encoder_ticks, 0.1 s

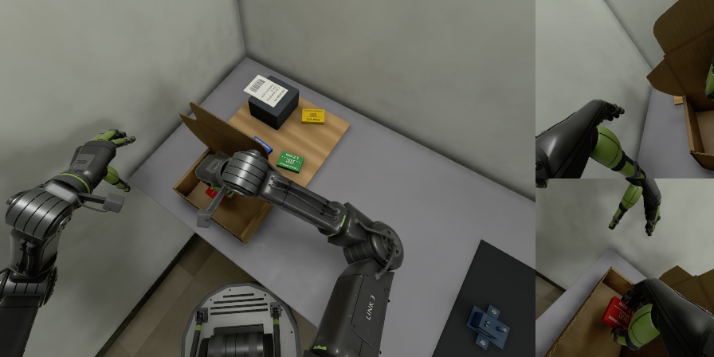R joints 58 35 -50 114 63 -82 14, 463 -67 109, 1 0 -100, 64 76 1, 42, tips 15 17 125, 21 74 125, 4 75 125, -13 74 122, -28 71 109. L joints 48 27 -32 125 22 -99 38, 515 137 179, 32 -2 -95, -94 11 -32, 96, tips 15 12 123, 21 -106 124, 4 -106 125, -13 -107 122, -28 -104 102. Torso joints 365. Base. Camera 223 -203 710, 39 2 -92, -7 -100 -5
2713,2442,1480,3342,2759,1119,2204,42,15,17,125,21,74,125,4,75,125,-13,74,122,-28,71,109,2592,2355,1685,3467,2297,921,2479,96,15,12,123,21,-106,124,4,-106,125,-13,-107,122,-28,-104,102,365,0,0,2048

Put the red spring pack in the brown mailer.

2660,2452,1461,3340,2717,1167,2188,28,15,35,122,21,64,123,4,69,124,-13,71,121,-28,71,109,2592,2355,1686,3467,2297,921,2479,96,15,12,123,21,-106,124,4,-106,125,-13,-107,122,-28,-104,102,365,0,0,2048
